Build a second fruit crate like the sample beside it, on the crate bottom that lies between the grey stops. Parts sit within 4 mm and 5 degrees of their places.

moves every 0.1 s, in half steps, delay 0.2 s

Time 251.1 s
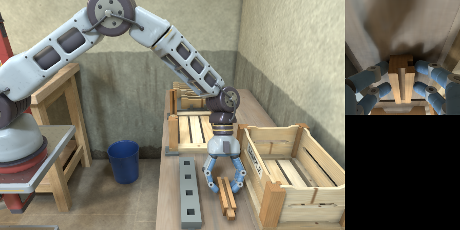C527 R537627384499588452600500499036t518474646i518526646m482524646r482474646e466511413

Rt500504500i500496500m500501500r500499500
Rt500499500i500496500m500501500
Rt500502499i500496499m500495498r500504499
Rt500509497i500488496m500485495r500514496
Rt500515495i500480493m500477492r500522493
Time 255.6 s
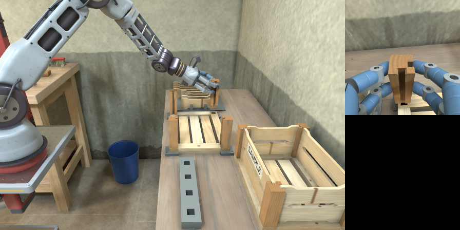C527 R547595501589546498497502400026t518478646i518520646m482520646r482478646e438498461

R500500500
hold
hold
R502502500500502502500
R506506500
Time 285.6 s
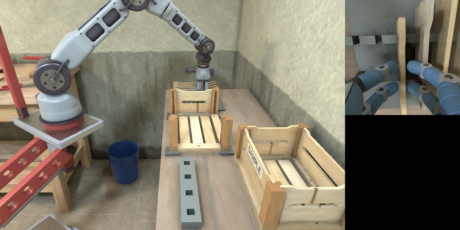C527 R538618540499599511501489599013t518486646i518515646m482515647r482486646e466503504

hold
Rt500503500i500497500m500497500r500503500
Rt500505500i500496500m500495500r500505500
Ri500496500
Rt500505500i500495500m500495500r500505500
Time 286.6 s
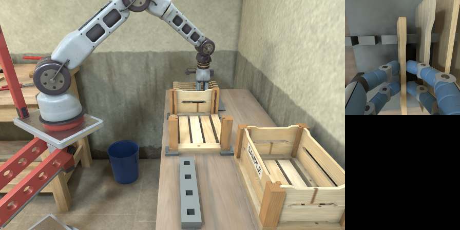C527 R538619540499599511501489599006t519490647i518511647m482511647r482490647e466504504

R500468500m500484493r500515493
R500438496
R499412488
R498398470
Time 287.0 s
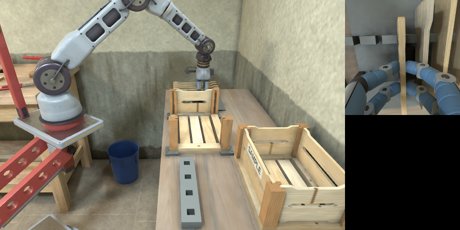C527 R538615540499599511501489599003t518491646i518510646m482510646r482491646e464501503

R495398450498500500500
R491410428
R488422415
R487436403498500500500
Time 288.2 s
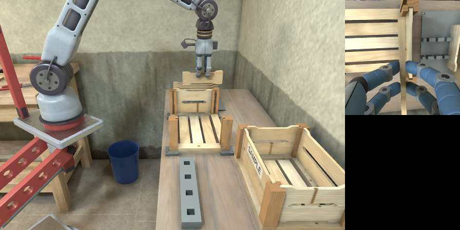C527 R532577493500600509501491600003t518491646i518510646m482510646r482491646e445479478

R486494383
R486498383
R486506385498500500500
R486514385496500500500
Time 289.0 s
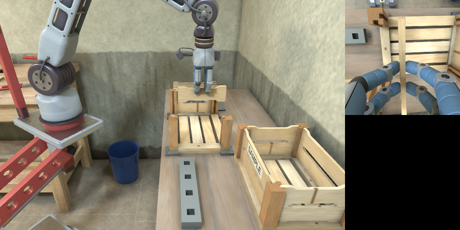C527 R525578443500600506501494600003t518491646i518510646m482510646r482491646e441478459

R499522486
hold
hold
hold
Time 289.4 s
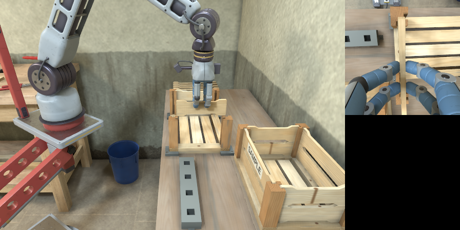C527 R524584436500600506501494600003t518491646i518510646m482510646r482491646e443479456

R500502500
R498506500498500502500
R498510500
R498510500
R498510500
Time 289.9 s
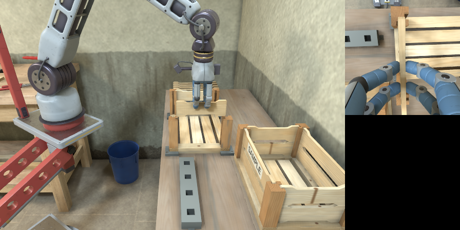C527 R524585436499600505501495600003t518491646i518510646m482510646r482491646e444480456

R500512500
R500512500
R500512500
R500508500
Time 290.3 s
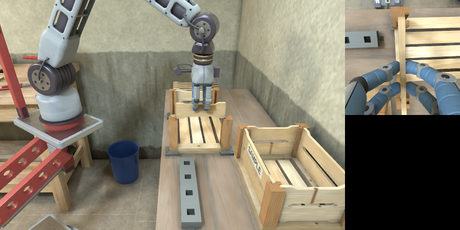C527 R523587436499600505501495600003t518491646i518510646m482510646r482491646e444480456

hold
R500500500
hold
hold
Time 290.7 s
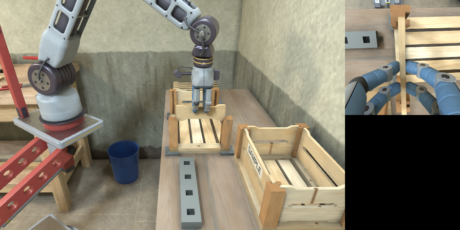C527 R523588436499600505501495600003t518491646i518510646m482510646r482491646e445480456

R500522500
R500544500
R500562500
R500564500
R500568500
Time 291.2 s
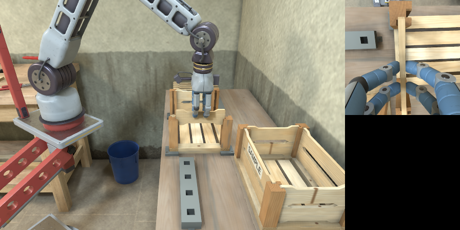C527 R524594436499600505501495600003t518491646i518510646m482510646r482491646e447482455

R500564500
R500560500
R500552500
R500540500
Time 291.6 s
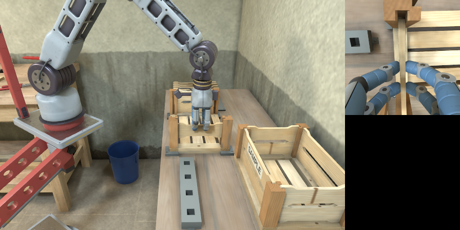C527 R524609436498600505501495600003t518491646i518510646m482510646r482491646e454487453

R500530500
hold
R500506500
hold
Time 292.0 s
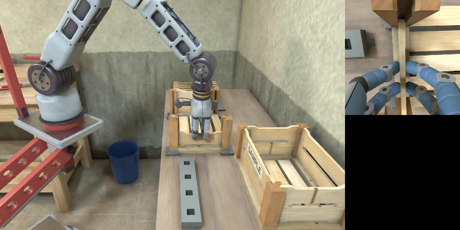C527 R524615436499600505501495600003t518491646i518510646m482510646r482491646e457490453

hold
Rt500508496i501489495m501488495r501511495
Rt500503499i500496499m500496499r500504499
Rt500499500i500501500m500501500r500499500
hold
Rt500499500i500501500m500501500
Rr500499500
Rt500498500i500502500m500502500r500498500
Rt500498500r500498500
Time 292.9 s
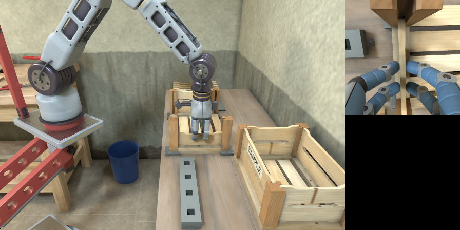C527 R524615436499600505501495600009t518488646i518513646m482513646r482488646e457490453

hold
Rt500498500m500501500r500498500
R500494500m500501500
R500470500i500501500
R500442502
R501416512r500499500
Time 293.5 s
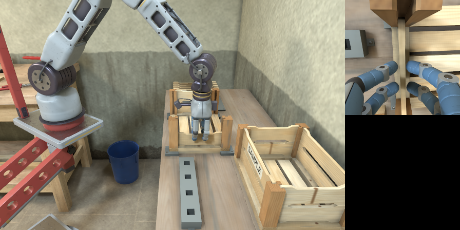C527 R523615436499600505501495600012t518486646i518514646m482514646r482486646e457490453

R502404526
R504412554
R505430580
R507450600502500502500
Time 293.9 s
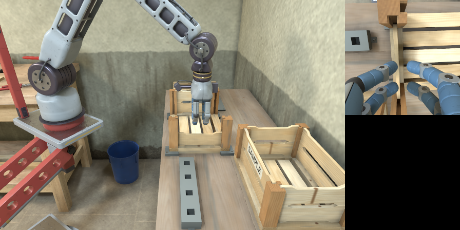C527 R524598439499600505501495600013t518486646i518514646m482514646r482485646e450484456

R509462606
R510474610504500500500
R508480612
R508484612
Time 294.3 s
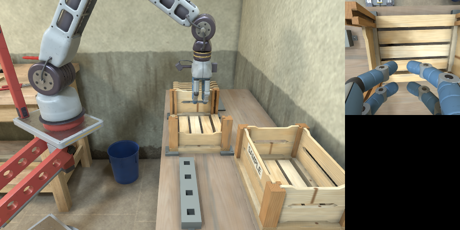C527 R526588459498600506501494600013t518486646i518514646m482514646r482485646e445479465

R508490612502500500500
R508496612
R508500614
R508504614502500500500
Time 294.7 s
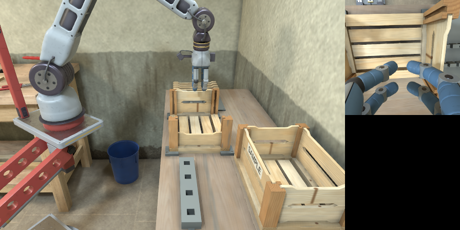C527 R527585485499600507501493600013t518486646i518514646m482514646r482485646e445479476

R508506612504500500500
R508512612
R508516612
R508522612502500500500
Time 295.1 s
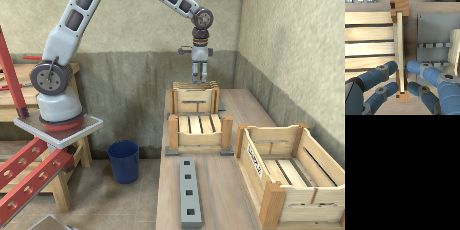C527 R529586508499600508501492600013t518486646i518514646m482514646r482485646e448482485

R507528608504500500500
R507536606
R507544602
R507558596
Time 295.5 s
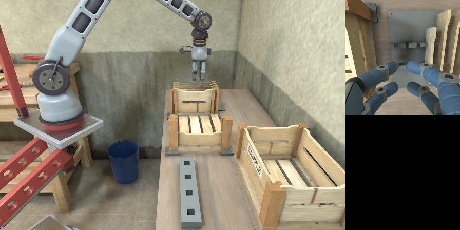C527 R531591527499600509501491600013t518486646i518514646m482514646r482485646e451486493

R506568582502500500500
R504574558
R502566532
R501542512502500498500
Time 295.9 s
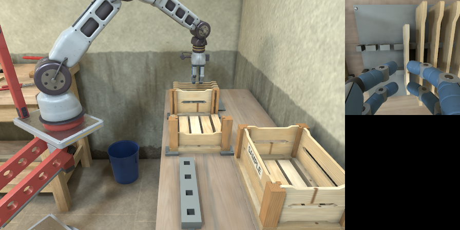C527 R533605547499600509501491600013t518486646i518514646m482514646r482485646e458497506

hold
R500500500
hold
R500502500
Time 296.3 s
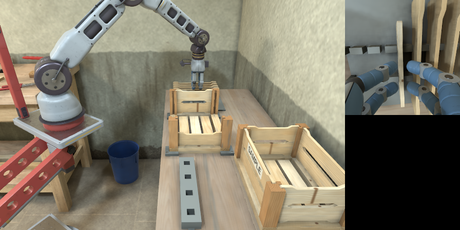C527 R533610548499599510501490599013t518486646i518514646m482514646r482485646e460499507

R502516500
R502530500
R502534500
R500528500502500500500
R500524500
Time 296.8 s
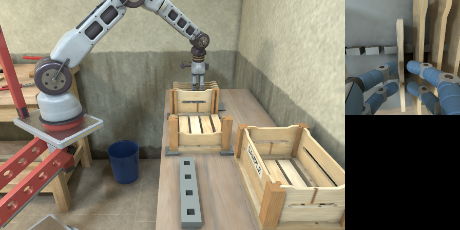C527 R533614548499599510501490599013t518486646i518514646m482514646r482485646e461500508

R500520500
R500514500
hold
hold
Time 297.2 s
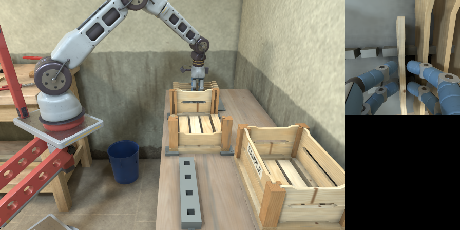C527 R533619548499599511501489599013t518486646i518514646m482514646r482485646e463503508

hold
Rt500503500i500498500m500497500r500503500
Rt500504500i500496500m500495500r500504500
Rt500504500r500504500
Rt500504500i500496500m500495500r500504500
Rt500499500i500496500m500500499r500505500
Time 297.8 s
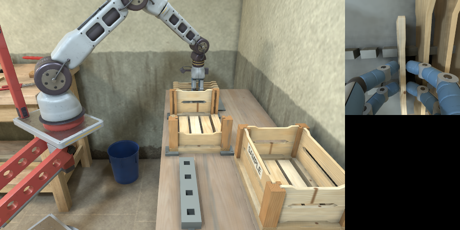C527 R533619548499599511501489599008t518489646i518512646m482512647r482488646e463503508

Rt500502499i500497499m500496498r500503499
Rt500507497i500491496m500490496r500509496
Rt500511495i500486493m500484493r500514493
R500490500t500511495i500485493m500483493r500515493
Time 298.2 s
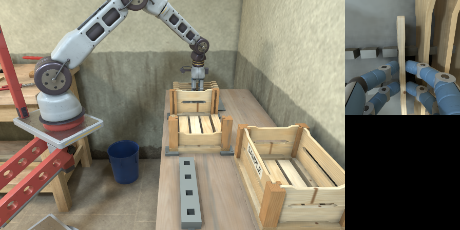C527 R533619548499599511501489599006t518489647i518510647m482511646r482489647e463503508

R500470500r500515493
R500442496
R501418488m500485493
R500406468498500500500
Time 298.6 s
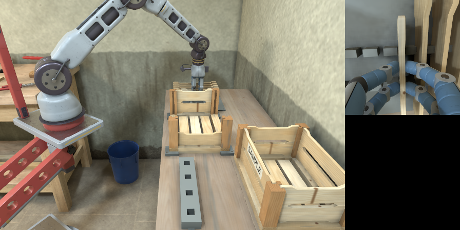C527 R533613548499599511501489599003t518490646i518509646m482509646r482490646e461500507

R496410446
R495420426
R494432414
R496444406498500500500
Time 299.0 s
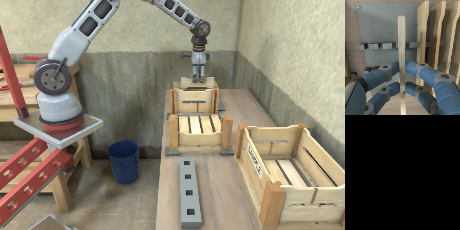C527 R532597540500599510501490599003t518490646i518509646m482509646r482490646e456493503

R493454400
R493462396
R493468392496500502500
R493472392
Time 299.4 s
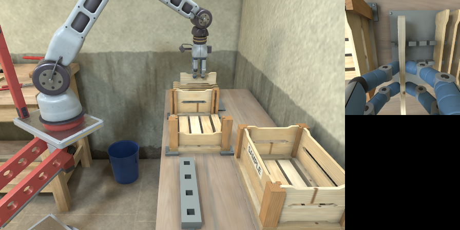C527 R531586521500600510501490600003t518490646i518509646m482509646r482490646e450485492

R493476392
R492480390498500500500
R492484390
R492486390
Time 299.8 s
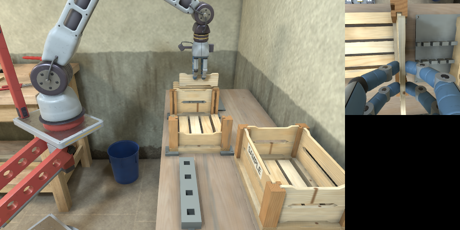C527 R529581499499600509501491600003t518490646i518509646m482509646r482490646e445480482

R492490390496500500500
R492494388
R492496388
R492498388
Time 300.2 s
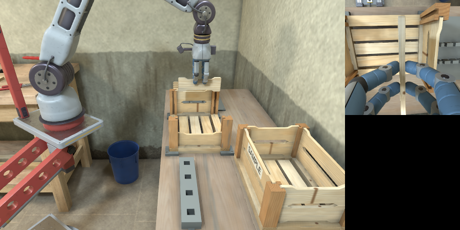C527 R527578474499600507501493600003t518490646i518509646m482509646r482490646e442477471

R492502390498500500500
R492506390496500500500
R492512390
R493520404
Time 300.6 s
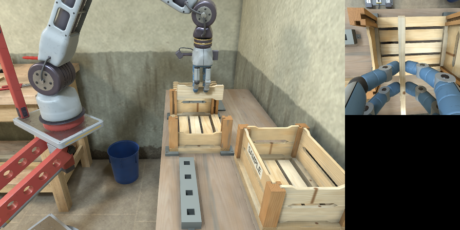C527 R525578454499600507501493600003t518490646i518509646m482509646r482490646e441477465

R495528430
R497528462
R499516484
hold
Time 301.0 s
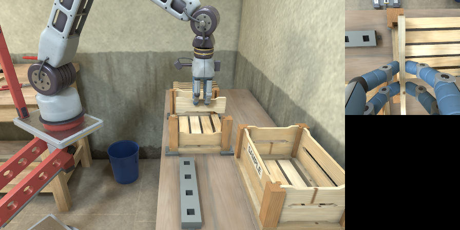C527 R524583437499600506501494600003t518490646i518509646m482509646r482490646e443479457

hold
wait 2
R500504502498500498500
R500510502
R500512500
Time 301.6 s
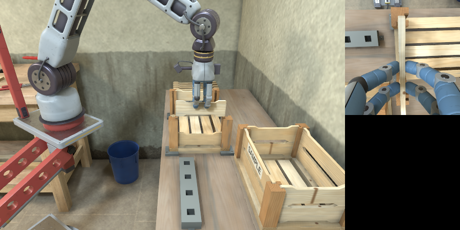C527 R524584436499600506501494600003t518490646i518509646m482509646r482490646e443479456

R500512500500498498500
R500510500
R500510500500500500500
R500510500r500516492
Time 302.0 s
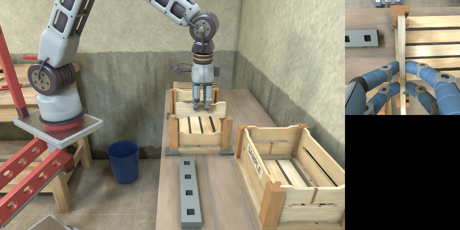C527 R524586436500600505500495600003t518490646i518509646m482509646r482490646e444480456

R500508500
hold
hold
hold
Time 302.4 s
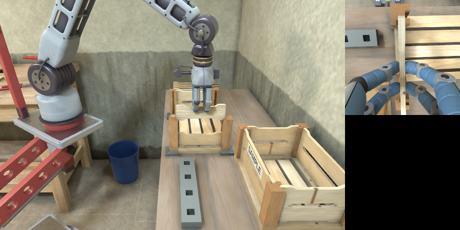C527 R524588436500600505500495600003t518490646i518509646m482509646r482490646e444480456

R500522500
R500542500
R500552500
R498544500
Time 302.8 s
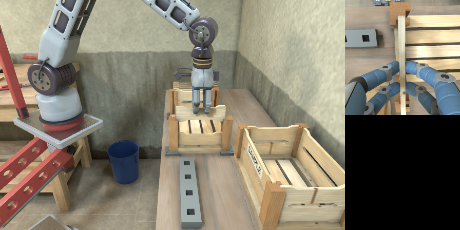C527 R524592436500600505500495600003t518490646i518509646m482509646r482490646e446481456

R500538500
R500528500
R500514500
hold
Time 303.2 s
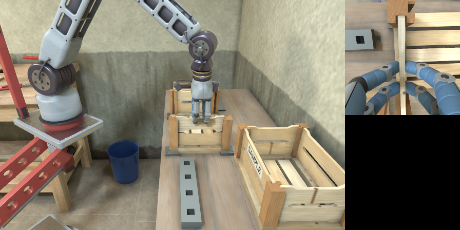C527 R524600436500600505500495600003t518490646i518509646m482509646r482490646e449484455

hold
R500502500t500505498i500493497m500492497r500508496
Rt500501500i500499500m500499500r500501500
Rt500499500i500501500m500501500r500499500
hold
Rt500499500i500501500m500501500r500499500
Rt500499500i500501500
Rt500498500i500502500m500502500r500498500
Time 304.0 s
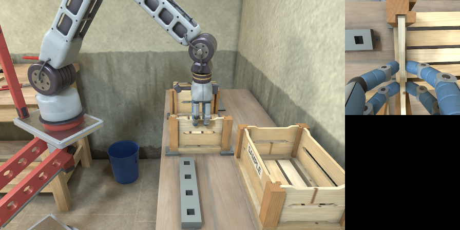C527 R524601436500600505500495600008t518488646i518512646m482511647r482488647e450484455

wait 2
Rt500499500i500501500m500502500r500499500
R500484500t500499500i500501500r500499500
R500458500
R501436514i500501500m500501500r500499500
R502432536
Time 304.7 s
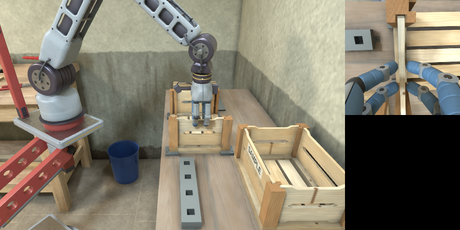C527 R524600436500600505500495600011t518486646i518513646m482514647r482486646e449484455

R505448566
R506472592502500500500
R508492610
R508498614
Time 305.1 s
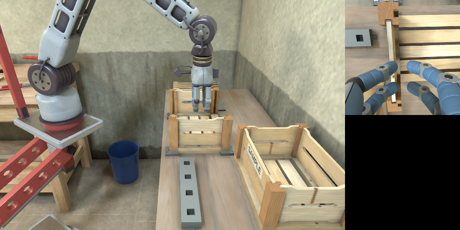C527 R524588443500600505500495600012t518486646i518514646m482514647r482485647e444479459

R508500614502500500500
R508502612
R508506612504500500500
R508508612
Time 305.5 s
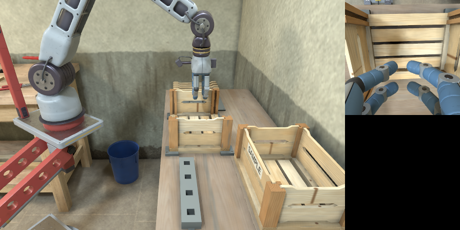C527 R526587468500600505500495600013t518486646i518514646m482515647r482485647e444478470

R508508612
R508508612502500502500
R506510612504500502500
R506512612
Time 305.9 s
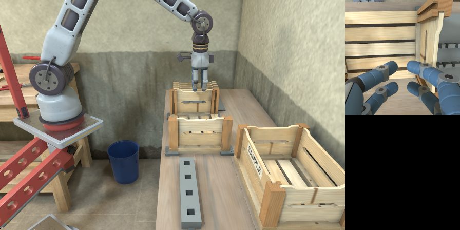C527 R528588491500600506500494600013t518486646i518514646m482515647r482485647e446480480

R508512612
R508516610502500500500
R508520610
R508522610504500500500
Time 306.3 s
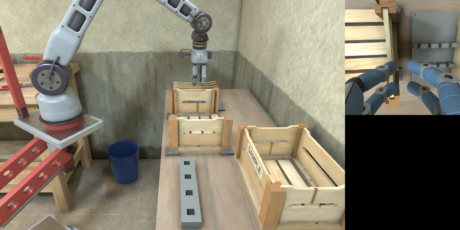C527 R530591513499600508500492600013t518486646i518514646m482515647r482485647e450484490

R508526610
R507530608
R505540606502500500500
R505548600
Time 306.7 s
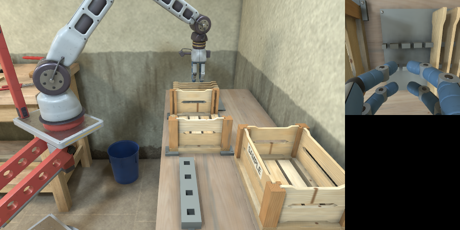C527 R531595536499600509501491600013t518486646i518514646m482515647r482485647e454491501

R506556582
R504560556502500500500
R502548530
R501526512
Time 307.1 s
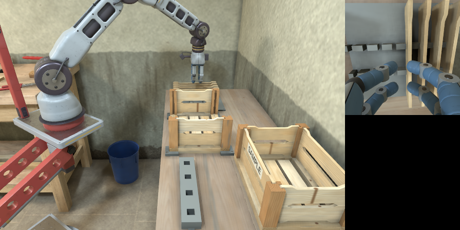C527 R533604553499600509501491600013t518486646i518514646m482515647r482485647e458498509

hold
R500500498
hold
hold
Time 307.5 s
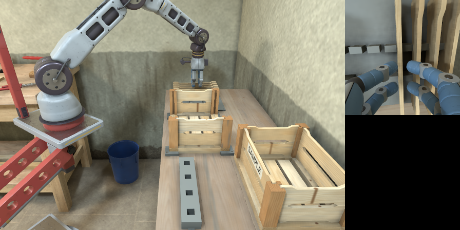C527 R533610557499600510501490600013t518486646i518514646m482515647r482485647e461502512

R500516498
R500530498502500500500
R498536498
R500526500
